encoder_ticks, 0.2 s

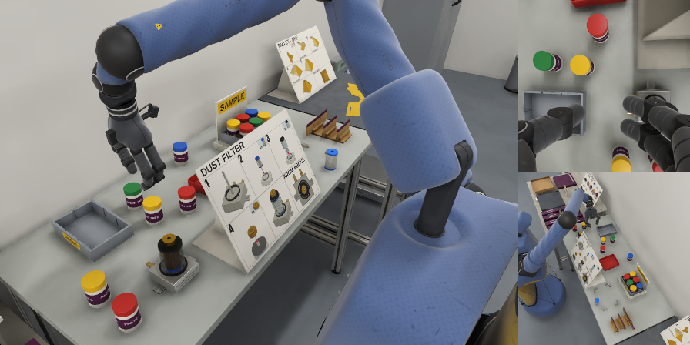R joints 142 2 -115 98 -70 41 -4, 677 126 246, 12 -11 -99, -99 -8 -11, 43, tips 0 -34 176, 15 32 177, -15 32 177. Torso joints 496. Base. Camera -52 486 774, 56 -60 -56, -73 -69 1
3661,2074,742,3158,1252,2520,1997,43,0,-34,176,15,32,177,-15,32,177,496,0,0,2048

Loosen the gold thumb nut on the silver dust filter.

3616,2097,777,3161,1268,2536,2067,50,0,-37,177,15,36,178,-15,36,178,496,0,0,2048
